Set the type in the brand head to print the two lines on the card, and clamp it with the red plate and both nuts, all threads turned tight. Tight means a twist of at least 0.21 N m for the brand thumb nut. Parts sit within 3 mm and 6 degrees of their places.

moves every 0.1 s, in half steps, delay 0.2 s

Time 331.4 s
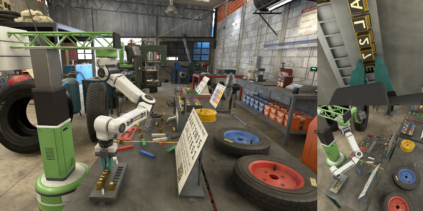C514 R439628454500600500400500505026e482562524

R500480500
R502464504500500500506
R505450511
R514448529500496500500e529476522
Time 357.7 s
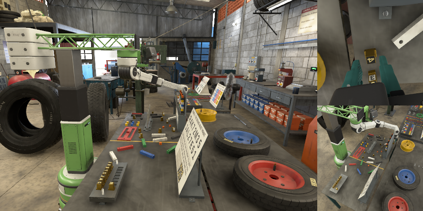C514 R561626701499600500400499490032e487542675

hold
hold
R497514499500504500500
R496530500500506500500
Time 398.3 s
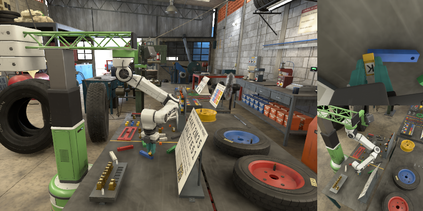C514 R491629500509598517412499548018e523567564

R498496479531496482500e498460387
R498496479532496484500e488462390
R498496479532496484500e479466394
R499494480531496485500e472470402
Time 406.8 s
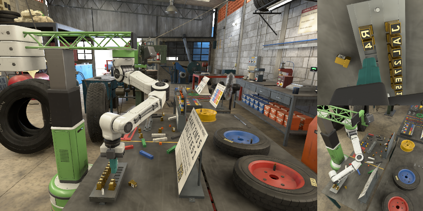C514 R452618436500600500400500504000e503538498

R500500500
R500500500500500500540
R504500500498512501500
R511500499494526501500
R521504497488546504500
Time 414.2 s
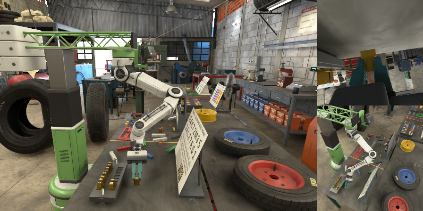C514 R477630438504555417600500505017e525554538

R498520501
R500516500
R500510500
hold
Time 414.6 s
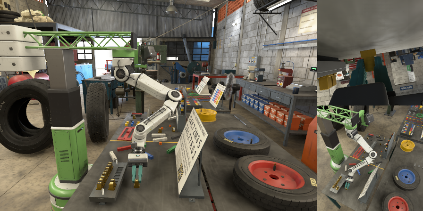C514 R476633438503553415600500503017e524558540

hold
R500500500
hold
R500500500500500500515
hold
R500498500
R500490500
R500478500
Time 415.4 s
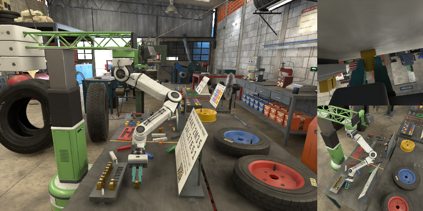C514 R476634438503553415600500503017e524559540

R500468500504500500500
R500466500512500501500
R499476498521500501500
R499488498529500499500
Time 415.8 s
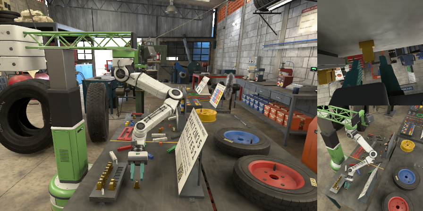C514 R477629438503554416600500503032e525555539

R499494498533500499500
R500496500536500500500
R498496501535500503500
R498496501534500501500
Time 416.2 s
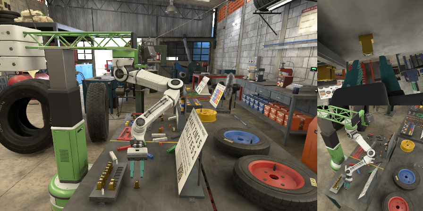C514 R477626438503573432600499503032e524533523

R501496502534500501500
R500494500534500501500e458432442
R500494500534500501500e471462463
R500494500534500501500e484492481
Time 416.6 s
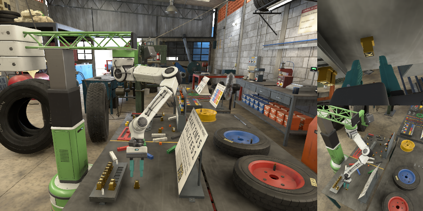C514 R477625438502588452600499504032e517517509

R501494502534500501500e494514492
R497496504535500503500
R499492503535500503500
R499494503535500503500
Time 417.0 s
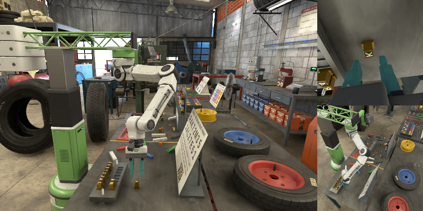C514 R477624438502597475600499504032e514517506

R496500502530500501500
R497508504522500500500
R498512501513500500500e488528490
R501514502507500501500e496530497
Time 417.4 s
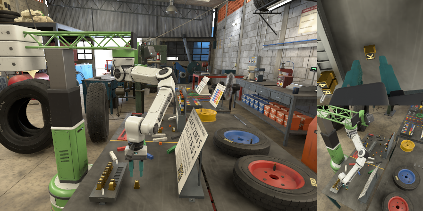C514 R476624438501600496600500503032e510522502

R503510501
R500504500
hold
R500500500
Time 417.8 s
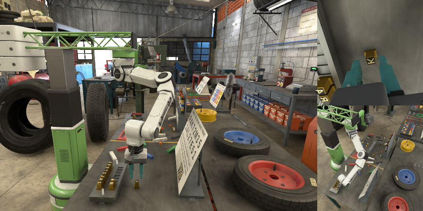C514 R476626439500600500600500503032e510526502

hold
hold
R501516502
R503532501
R503536501
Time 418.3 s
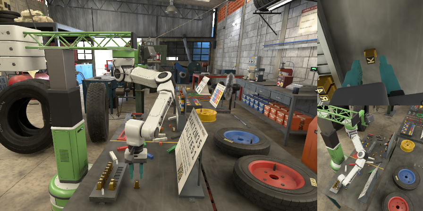C514 R476627439500600500600500503032e510527502

R500532500500500500468
R500522500
R498514501
hold
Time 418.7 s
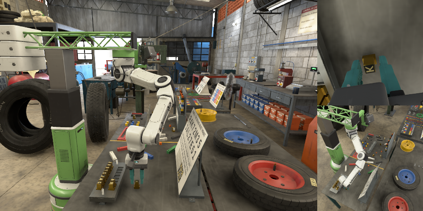C514 R477634439500600500600500503032e509532501

hold
hold
hold
hold
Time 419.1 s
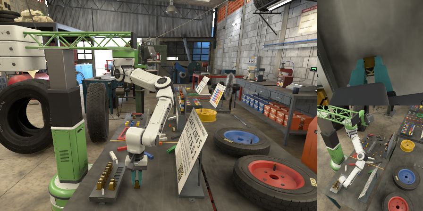C514 R477635439500600500600500503017e508533501

R500488500
R500474500
R496458500e504464498
R488448499
R470450497500504500500
R450464498500508500500
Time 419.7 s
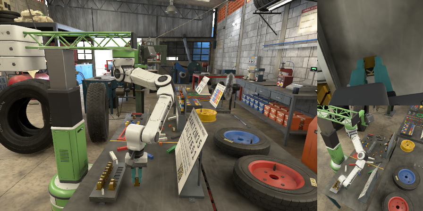C514 R476629439500600500600500503017e509526501

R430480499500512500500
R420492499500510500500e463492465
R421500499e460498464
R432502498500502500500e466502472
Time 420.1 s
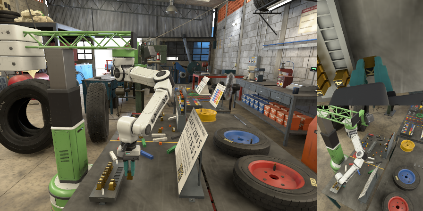C514 R464622438500600500600500497017e505523497

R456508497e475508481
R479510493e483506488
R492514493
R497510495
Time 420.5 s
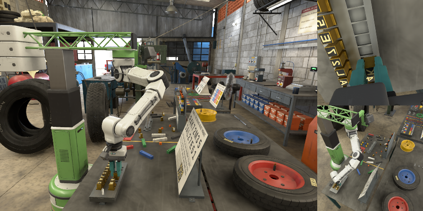C514 R452623437500600500600500495017e499524492

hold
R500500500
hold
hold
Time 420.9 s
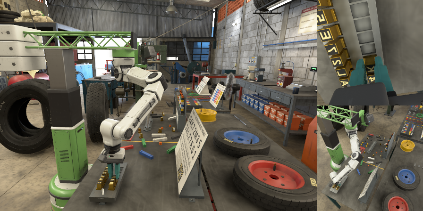C514 R452625436500600500600500495018e498525491

R500492500
R500486500
R500488500
hold
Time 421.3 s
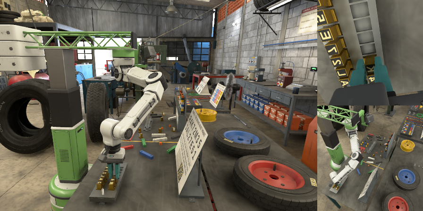C514 R452624436500600500600500495017e498525492

hold
hold
R500506500
R498514501
hold
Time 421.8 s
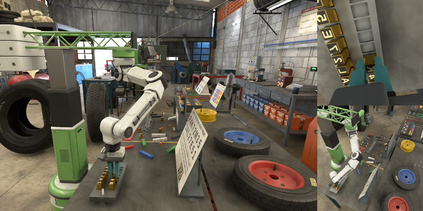C514 R452624437500600500600500495017e498525492

R499502498
hold
hold
R500502500500500500510
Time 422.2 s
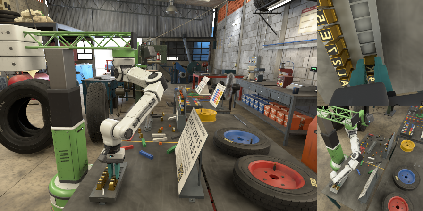C514 R452625436500600500600500495017e498526491

R500502500500500500509
hold
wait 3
R500498500
R500488500
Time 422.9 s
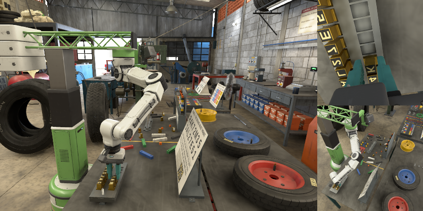C514 R452626436500600500600500495026e498526491

R501476502500498500500
R503464510500494500500
R504456522500488500506e518462509
R511464550500480500500
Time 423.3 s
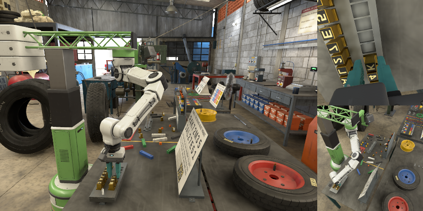C514 R452622437500600500600500496026e499523492

R518480578500474500500e543456537
R524496593502472499500e544468541
R523504591502476499500e539476539
R517508570501482502500e532486533
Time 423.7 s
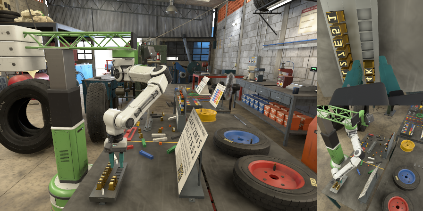C514 R455616449500600499599500512032e507515499

R511506546501488502500
R504502522
R501500506502498499500
R500500500
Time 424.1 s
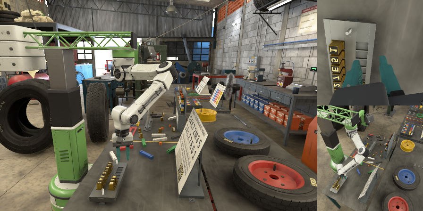C514 R458617462500600500597500524032e512512504

hold
hold
B497505500
B492514500
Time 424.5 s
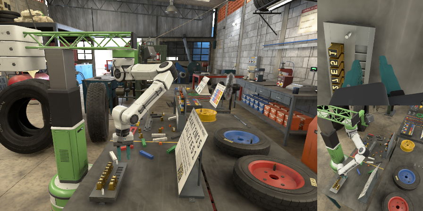C514 R458617463500600500597500525032e512512504

B486524500
B482531500
B479536500
B477539500
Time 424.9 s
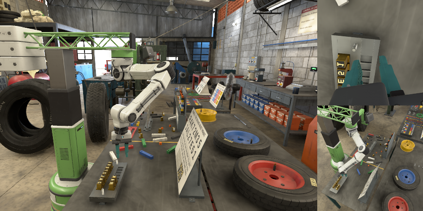C514 R453617473500600500597500525032e507513514

B477539500
B478537500
B481532500
B486525500
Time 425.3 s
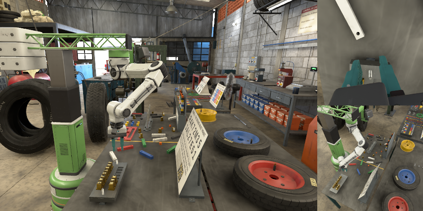C514 R444617490500600500597500525032e498513532

B491515500
hold
hold
hold
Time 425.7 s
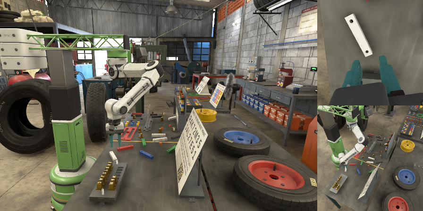C514 R440617498500600500597500525032e494512539

hold
hold
R504500518500494500500
R510500539500486500500
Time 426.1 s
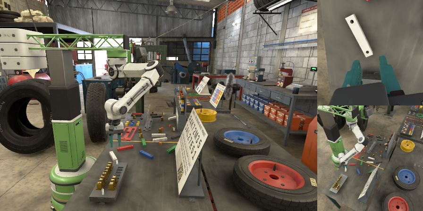C514 R440618498500600500597500525032e494513539

R519502566500478500500e528484535
R524504589500470500500e533480544
R530504610500464500500e540482558
R534506624500460500500e542486568
